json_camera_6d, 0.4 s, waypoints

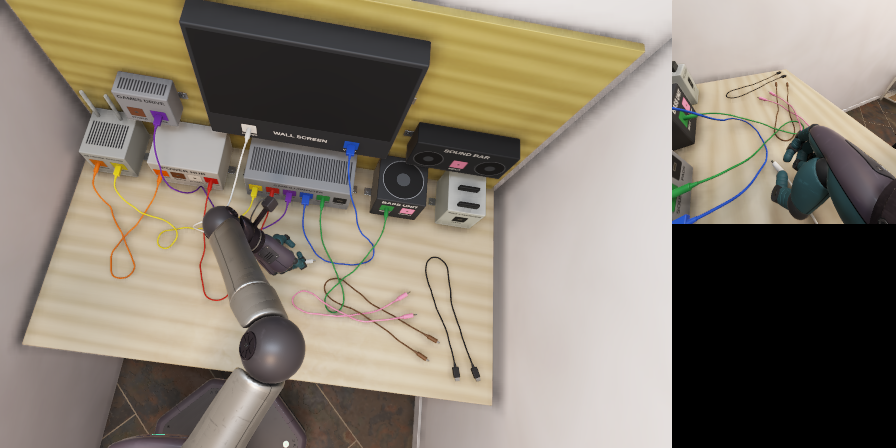R -99 64 1108, 31 -7 95, 61 78 -14, 5, tips 18 32 106, 18 62 108, 6 44 74, -10 40 66, -21 39 60. Base. Camera 1158, 11 -31 -94
{"arm": {"position": [-0.099, 0.064, 1.108], "rotation": [0.733, -0.616, -0.287, 0.605, 0.784, -0.136], "gripper": 0.005, "thumb": [0.018, 0.032, 0.106], "index": [0.018, 0.062, 0.108], "middle": [0.006, 0.044, 0.074], "ring": [-0.010, 0.040, 0.066], "little": [-0.021, 0.039, 0.060]}, "base": [0.000, 0.000, 0.000]}

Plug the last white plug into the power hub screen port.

{"arm": {"position": [-0.103, 0.087, 1.123], "rotation": [0.850, -0.391, -0.352, 0.315, 0.914, -0.256], "gripper": 0.005, "thumb": [0.018, 0.033, 0.107], "index": [0.018, 0.061, 0.107], "middle": [0.006, 0.044, 0.074], "ring": [-0.010, 0.040, 0.066], "little": [-0.021, 0.039, 0.060]}, "base": [0.000, 0.000, 0.000]}
